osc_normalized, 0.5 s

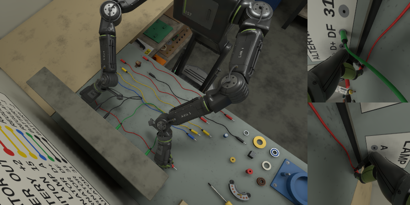R 674 -256 21, 1 -64 -76, 100 3 0, 0, tips 15 35 124, 16 57 126, 6 44 64, -9 40 58, -21 40 53. L 668 292 19, -2 64 -77, -100 -3 0, 0, tips 14 -37 125, 16 -58 126, 7 -45 63, -10 -43 56, -22 -42 51. Base. Camera 732 302 922, -26 -27 -93, -64 77 -5

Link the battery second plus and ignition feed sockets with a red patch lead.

[-0.023, 0.017, 0.128, 0.000, 0.000, 0.000, 1.00, -0.001, -0.039, 0.018, -0.011, 0.054, 0.027, 0.000, 0.006, 0.004, -0.005, 0.015, -0.005, -0.003, 0.002, 0.005, -0.025, -0.017, 0.128, 0.000, 0.000, 0.000, 0.99, -0.007, 0.047, 0.016, -0.013, -0.048, 0.023, 0.000, 0.006, 0.007, -0.001, 0.004, 0.010, 0.000, 0.000, 0.000, 0.000, 0.000, 0.000]
